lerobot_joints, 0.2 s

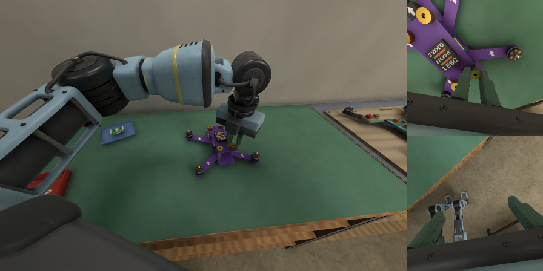R joints 27 122 29 122 128 -90 42, 365 -339 206, 0 0 -100, 0 -100 0, 110. L joints 132 17 -90 90 -80 93 -123, 515 33 78, -1 0 -100, -28 -96 0, 17. Torso joints 330. Base. Head 19 44. Camera 217 27 384, 68 24 -69, 33 -95 0
{"right_j1.pos": 26.5, "right_j2.pos": 121.7, "right_j3.pos": 29.3, "right_j4.pos": 122.2, "right_j5.pos": 128.0, "right_j6.pos": -90.0, "right_j7.pos": 42.1, "right_grip.pos": 100, "left_j1.pos": 132.0, "left_j2.pos": 16.7, "left_j3.pos": -90.2, "left_j4.pos": 89.7, "left_j5.pos": -80.2, "left_j6.pos": 92.6, "left_j7.pos": -122.9, "left_grip.pos": 15, "t1.pos": 329.6, "forward.pos": 0.0, "left.pos": 0.0, "turn_left.pos": 0.0, "pan.pos": 19.0, "tilt.pos": 43.6}

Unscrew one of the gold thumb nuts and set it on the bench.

{"right_j1.pos": 26.5, "right_j2.pos": 121.7, "right_j3.pos": 29.3, "right_j4.pos": 122.2, "right_j5.pos": 128.0, "right_j6.pos": -89.9, "right_j7.pos": 42.1, "right_grip.pos": 100, "left_j1.pos": 132.7, "left_j2.pos": 16.8, "left_j3.pos": -91.1, "left_j4.pos": 89.9, "left_j5.pos": -79.7, "left_j6.pos": 91.6, "left_j7.pos": -93.9, "left_grip.pos": 11, "t1.pos": 329.7, "forward.pos": -0.1, "left.pos": 0.0, "turn_left.pos": 0.0, "pan.pos": 19.0, "tilt.pos": 43.6}
